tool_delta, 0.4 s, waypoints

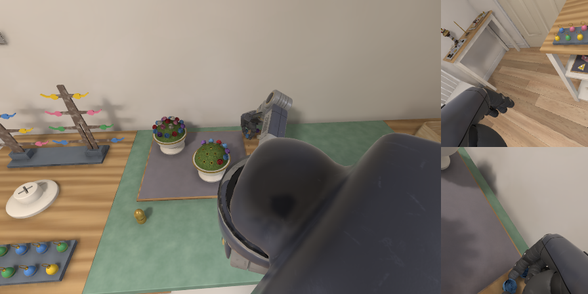R 115 579 695, 0 100 0, -54 0 84, 8, tips 15 31 124, 16 62 126, 6 44 72, -10 41 64, -22 40 58. L -558 343 -273, 0 100 0, 87 0 -50, 96, tips 15 12 123, 21 -106 124, 4 -106 125, -13 -107 122, -28 -104 102. Base. Head -60 43. Camera 637, 0 68 73, 100 0 0

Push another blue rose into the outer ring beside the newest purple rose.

R515505454506497500492t500503500i501496499m500500499r500500499l500500500 L500500500500500500500 B500500500 E501500
